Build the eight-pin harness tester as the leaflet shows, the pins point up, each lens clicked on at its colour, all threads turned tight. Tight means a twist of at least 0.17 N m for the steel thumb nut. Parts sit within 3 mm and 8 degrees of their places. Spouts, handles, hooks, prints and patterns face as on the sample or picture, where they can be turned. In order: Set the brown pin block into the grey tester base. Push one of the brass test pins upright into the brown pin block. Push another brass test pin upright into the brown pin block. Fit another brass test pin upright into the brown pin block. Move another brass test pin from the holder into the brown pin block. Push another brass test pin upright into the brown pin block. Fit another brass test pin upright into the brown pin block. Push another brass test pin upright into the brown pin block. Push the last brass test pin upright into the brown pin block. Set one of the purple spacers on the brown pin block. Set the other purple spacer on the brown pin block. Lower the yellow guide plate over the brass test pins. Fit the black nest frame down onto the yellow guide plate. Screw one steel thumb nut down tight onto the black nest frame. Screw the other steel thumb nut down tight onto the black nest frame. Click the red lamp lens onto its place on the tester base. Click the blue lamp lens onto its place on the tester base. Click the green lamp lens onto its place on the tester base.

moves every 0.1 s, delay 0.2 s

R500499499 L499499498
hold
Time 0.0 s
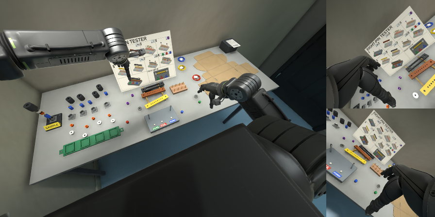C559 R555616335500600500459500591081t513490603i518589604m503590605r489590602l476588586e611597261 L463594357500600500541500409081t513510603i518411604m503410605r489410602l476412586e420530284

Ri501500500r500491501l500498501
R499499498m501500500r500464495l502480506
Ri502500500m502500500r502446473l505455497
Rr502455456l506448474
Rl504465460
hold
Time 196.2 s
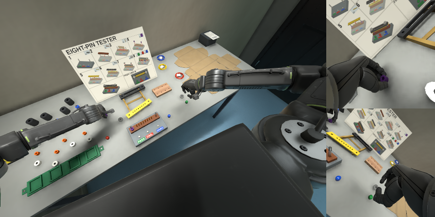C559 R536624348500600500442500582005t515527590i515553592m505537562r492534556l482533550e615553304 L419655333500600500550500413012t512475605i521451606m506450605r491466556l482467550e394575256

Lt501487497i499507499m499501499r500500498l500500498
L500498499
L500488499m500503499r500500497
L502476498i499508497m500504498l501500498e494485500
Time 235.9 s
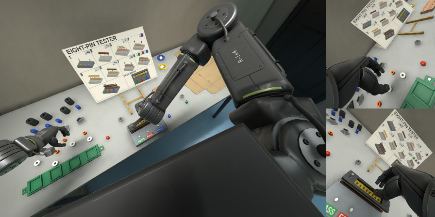C559 R480628318500600500446500584011t513527604i520551606m505551605r492534555l482533550e543542337 L401624288500600500522500402030t513482605i520439606m506440606r492467555l482467550e382552199

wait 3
R508500501500493500500t500495500i500505500m500506500 L509500507t500504500i500495500m500495500
R515500503500486500500t500489500i500511500m500511500e526498501 L518501515500499500500t500506500i500494500m500494500
R520501504500480500500t500485500i500515500m500515500e540502501 L530504526500498500500t500505500
R520501505500478500500e546505500 L539505534500497500500
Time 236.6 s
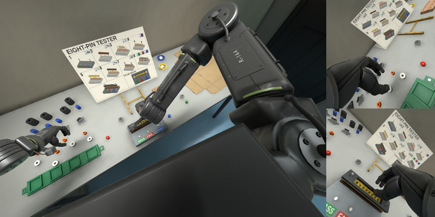C559 R482628319500600500443500582015t513525604i520553606m505553605r492534555l482533550e544542338 L403624289500600500522500402034t512484605i520437606m506438606r492467555l482467550e382552200

R518501504500478501500e546506498 L545507539500496500500
R516501504500478501500e543505496 L547508541500496500500
R515501503500478501500e540505494 L548511541500495500500
R515501503500478500500e537503493 L547512541501495500500
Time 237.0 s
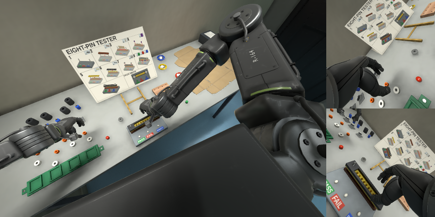C559 R487628320500600500424500565041t513512604i520566606m505566605r492534555l482533550e558543338 L415627300500600500526500403041t512488605i520434606m506434606r492467555l482467550e379554217

R515501503500478500500e534502492 L547515540501495500500
R515501504500478500500e530498492 L546518539501496500500
R516502504500478500500e525496492 L543523536500496500500
R516503504500478500500e521493493 L538528532500497500500
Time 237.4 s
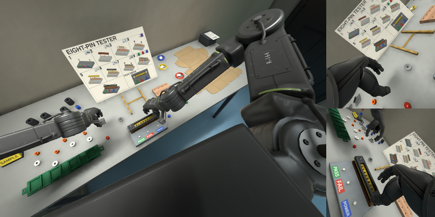C559 R492629321500600500410500543042t513512604i520567606m505567605r492534555l482533550e571544335 L430631315500600500531500405041t512488605i520433606m506434606r492467555l482467550e383560242

R517505504500479500500e516492494 L527529522
R516507503500481500500e511495495 L515526513501499500500
R511510502500487500500e505500498 L506517504
R505512500e504509499 L501509500
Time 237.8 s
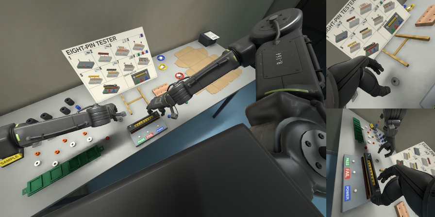C559 R498631323500600500402500518042t513512604i520567606m505567605r492534555l482533550e579543332 L442641325500600499535499406041t512488605i520433606m506434606r492467555l482467550e393568259

R501513499
R500514499
R500511499e500513501
R500509499e503513499
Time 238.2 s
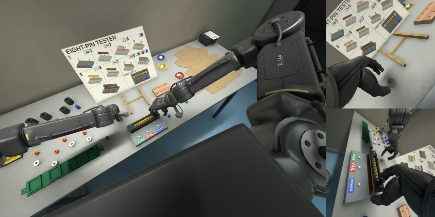C559 R500634324500600500401500510042t513512604i520567606m505567605r492534555l482533550e581544332 L443643326500600500535500406042t512488605i520433606m506434606r492467555l482467550e396570261

R500507499e502512499 L500499499
R501507499e503510499
Ri500501500e500507500
R501507500500500499500
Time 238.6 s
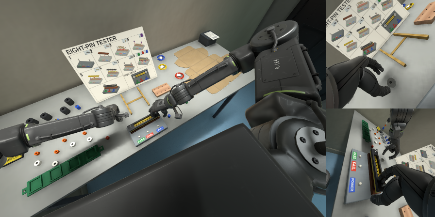C559 R499637324499600500400499510041t513512604i520566605m505566605r492534555l482533550e582549332 L443644326500600500535500406042t512488605i520433606m506434606r492467555l482467550e395571261

R501506500m500501501
hold
Rm500502501
hold
Ri500502500
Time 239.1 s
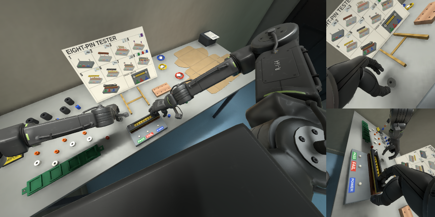C559 R499637324498600500400498510041t513512604i520566605m505566605r492534555l482533550e583550332 L443644327500600500535500406042t512488605i520433606m506434606r492467555l482467550e395571261

Rm500502502
Ri500502501 L499500500
Rm500503502
hold
hold
Ri501503501
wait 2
Ri501503500 L500506500
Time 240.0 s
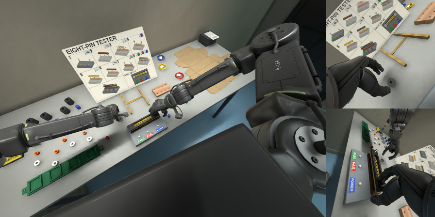C559 R499637324498600500400498510042t513512604i520566606m505566605r492534555l482533550e583550332 L443644327500600500535500406042t512488605i520433606m506434606r492467555l482467550e395571261

L500513500
Rm500503502 L500521499
L500524499
Rm500504502 L500522499
L499518499
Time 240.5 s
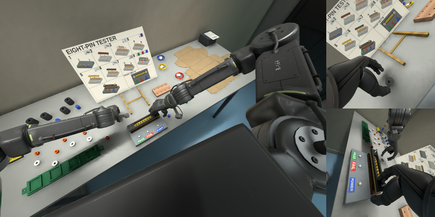C559 R499637324498600500400498510042t513512604i520566605m505566605r492534555l482533550e583550332 L443648327500600500535500406041t512488605i520433606m506434606r492467555l482467550e396573261

Ri500503500 L500512500
hold
L500502500
hold
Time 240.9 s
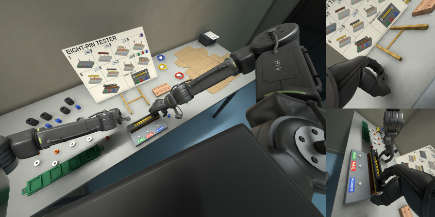C559 R499637324498600500400498510042t513512604i520566605m505566605r492534555l482533550e583550332 L443654327500600500535500406041t512488605i520433606m506434606r492467555l482467550e398577261

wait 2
Lt500495500i500504500m500504500
Lt500493500i500506500m500506500
Rm500505502 Li500506500
Lt500495500i500507500m500506500
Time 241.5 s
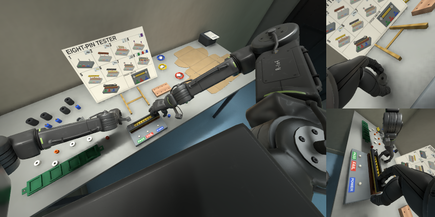C559 R499637324498600501400498510042t513512604i520567605m505566605r492534555l482533550e583550332 L443655327500600500535500406040t512487605i520434606m506434606r492467555l482467550e398577261

Ri500502501 Lt500495500i500507500m500506500
Li500507500m500506500
Lt500495500i500507500m500506500
Lt500500499i500502499m500506499
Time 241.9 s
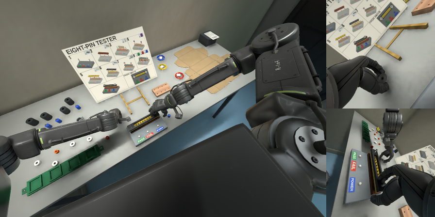C559 R499637324498600500400498510043t513512604i520567605m505567605r492534555l482533550e583550332 L443655327500600500535500406025t513480605i520442606m506442606r492467555l482467550e398577261

Lt501495499i499505499m499502499
Lt501487497i499507498m499504498r500499498l501500499
Lt502480494i498509497m499505497r500500497l501500498
Lt501484496i499507498m500505498
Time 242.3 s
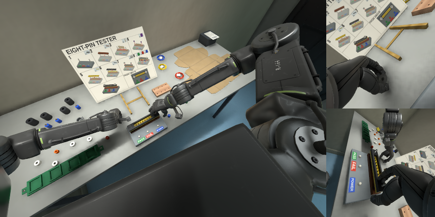C559 R499637324498600500400498510043t513512604i520567606m505567605r492534555l482533550e583550332 L442655327500600500535500406022t512481605i521445606m506447606r492467555l482467550e398577261

L500498500i498509498m500506498r500500498l501500498
Ri500501500 L500490500i498510497r500500498l501500498e498492502
L500478499r500500498e495486501
L503464497500502500500e491478500
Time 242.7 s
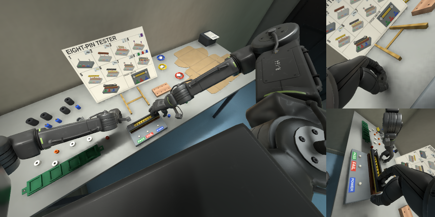C559 R499637324498600500400498510042t513512604i520567606m505567605r492534555l482533550e583550332 L443655327500600500535500406020t512478604i521445606m505446605r492466553l483467548e398577261

L507454493500504500500t502485496i499509497r500500498l500500498e489475498
Ri500501500 L516451486500509500500t502484495m500507497r500500498e488474497
L525454478500514500500t502482495i499510497r500500498l500500498e490476497
L533461471499519500500t502480494i498511496m500508496r500499498
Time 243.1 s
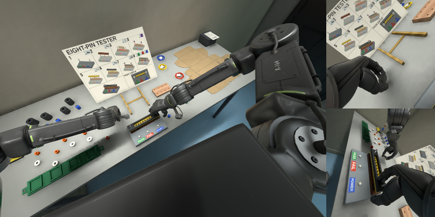C559 R499637324498600500400498510042t513512604i520567605m505566605r492534555l482533550e583550332 L444645326500600500533500406020t512478605i520446606m505446605r492466551l483467546e395572261

L538468467499520500500l500499499
L540477465499520500500
L540486465500517500500t503481494i498511497r499499499e504498507
Rm501506502 L531499472500513500500e506504507
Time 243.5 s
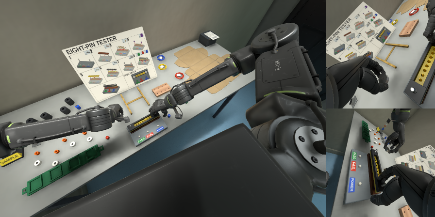C559 R499637324498600500400498510042t513512604i520567605m505566605r492534555l482533550e583550332 L453631318500600500515500401019t512478604i521446606m505446605r492466548l483467544e393564260

L521509482500508499500e506508505
L510511491
Lm500508497r500499499l500499499
hold
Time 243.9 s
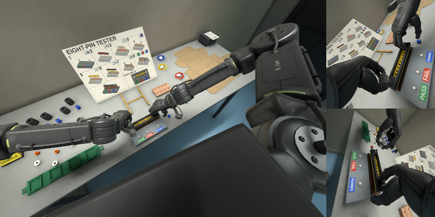C559 R499637324498600500400498510043t513512604i520567605m505567605r492534555l482533550e583550332 L465629308500600500498500400019t512478604i521446606m505446605r491465548l482466544e394565262

Rm500506502
hold
hold
hold
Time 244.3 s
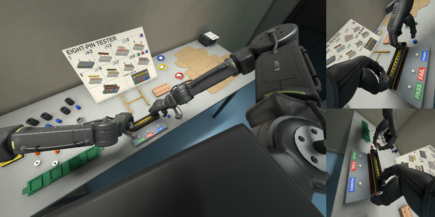C559 R499637324498600500400498510043t513512604i520567605m505567605r492534555l482533550e583550332 L466630307501600500497500400020t512478604i521446606m506446605r492464547l482465543e394566262

hold
Ri499500500
Ri500499500
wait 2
R501506499 L498502502499500500500
L495505505
L495506506
L496506505
L497505502
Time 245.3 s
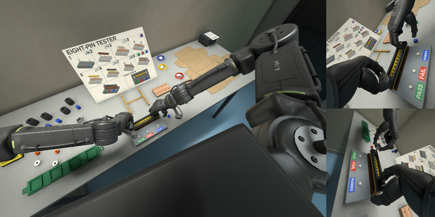C559 R499637324498600500400498510042t513512604i520567605m505567605r492534555l482533550e583550332 L465631308501600499497499400020t512478604i521446606m506446605r492464547l482465543e394566262

L498505501
L499504500
L500504500
hold
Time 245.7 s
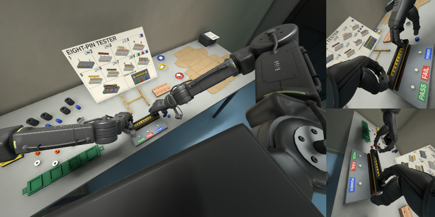C559 R499637324498600500400498510042t513512604i520567605m505566605r492534555l482533550e583550332 L464633309500600499497499400020t512478604i521446606m506446605r492464547l482465543e394567261

Rm500507503
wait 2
L500502500t503481494i497512496
L500503500
L500504500
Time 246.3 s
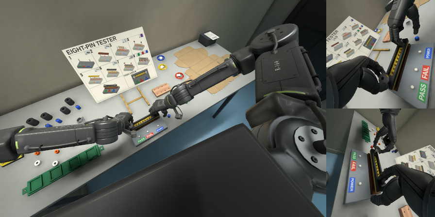C559 R499637324498600501400498510042t513512604i520567605m505566605r492534555l482533550e583550332 L464634309501600499497499400020t512478604i521446606m506446605r492464547l482465543e394568261

L500503499
Ri499499501
L500501500
hold
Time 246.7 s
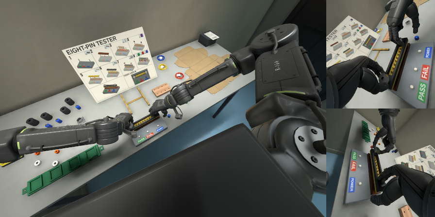C559 R499637324498600501400498510042t513512604i520567605m505566605r492534555l482533550e583550332 L464635309501600499497499400020t513478604i520446606m506447605r492464547l482465543e395569261

Ri500499500
hold
Rm501507502 Lt501485496i499509497m499505498
Lt500495499i500503499m500502499
Lt500501500i500499500m500499500
Lt500501500i500498500m501498500
Ri500498499 Lt500501500i499498500m500498500
Rm501507501 Lt500502500i500497500m500497500
